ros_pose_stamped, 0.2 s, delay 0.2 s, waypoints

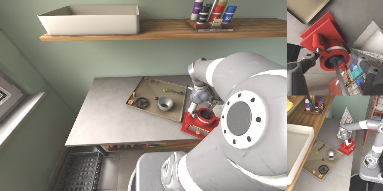R 361 -209 992, -13 -36 -92, 42 -86 28, 87, tips 0 -56 177, 30 125 157, 0 54 179, -30 125 157. Base. Camera 19 153 1503, 68 -3 -73, -4 -100 0
pose: {position: {x: 0.3615, y: -0.2086, z: 0.9920}, orientation: {x: 0.959, y: 0.204, z: -0.101, w: 0.166}}
gripper: {position: 0.0873}
thumb: {thumb_x: 0.0000, thumb_y: -0.0564, thumb_z: 0.1766}
index: {index_x: 0.0303, index_y: 0.1249, index_z: 0.1567}
middle: {middle_x: 0.0000, middle_y: 0.0543, middle_z: 0.1788}
ring: {ring_x: -0.0303, ring_y: 0.1247, ring_z: 0.1570}
base: {forward: 0.0000, left: 0.0000, turn_left: 0.000}

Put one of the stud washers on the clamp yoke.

pose: {position: {x: 0.3616, y: -0.2087, z: 0.9920}, orientation: {x: 0.959, y: 0.204, z: -0.101, w: 0.166}}
gripper: {position: 0.1523}
thumb: {thumb_x: 0.0000, thumb_y: -0.0917, thumb_z: 0.1767}
index: {index_x: 0.0303, index_y: 0.1244, index_z: 0.1576}
middle: {middle_x: 0.0000, middle_y: 0.0897, middle_z: 0.1782}
ring: {ring_x: -0.0303, ring_y: 0.1248, ring_z: 0.1572}
